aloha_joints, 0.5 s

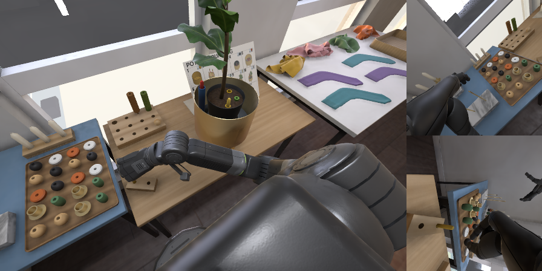R joints 18 26 -40 119 39 -54 -69, 419 -5 153, 74 16 -65, -21 98 0, 0, tips 15 37 125, 16 56 126, 6 43 74, -10 40 66, -22 39 60. L joints 101 97 -87 121 89 -65 11, 371 403 339, 0 0 -100, -97 26 0, 96, tips 14 31 112, 21 -124 112, 4 -125 113, -13 -125 110, -29 -121 89. Torso joints 315. Base. Head -36 52. Camera 63 -43 678, 48 -37 -80, -59 -81 2
[1.764, 1.688, -1.516, 2.116, 1.556, -1.137, 0.193, 1.00, 0.014, 0.031, 0.112, 0.021, -0.124, 0.112, 0.004, -0.125, 0.113, -0.013, -0.125, 0.110, -0.029, -0.121, 0.089, 0.322, 0.447, -0.704, 2.083, 0.682, -0.951, -1.207, 0.00, 0.015, 0.037, 0.125, 0.016, 0.056, 0.126, 0.006, 0.043, 0.074, -0.010, 0.040, 0.066, -0.022, 0.039, 0.060, 0.315, 0.000, 0.000, 0.000, -0.629, 0.904]

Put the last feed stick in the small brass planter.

[1.764, 1.688, -1.516, 2.116, 1.556, -1.137, 0.193, 1.00, 0.015, 0.031, 0.112, 0.021, -0.124, 0.111, 0.004, -0.125, 0.113, -0.013, -0.125, 0.110, -0.029, -0.121, 0.088, 0.292, 0.425, -0.723, 2.053, 0.637, -0.906, -1.214, 0.14, 0.015, 0.026, 0.125, 0.015, 0.067, 0.126, 0.006, 0.043, 0.074, -0.010, 0.040, 0.066, -0.021, 0.039, 0.060, 0.315, 0.000, 0.000, 0.000, -0.627, 0.903]
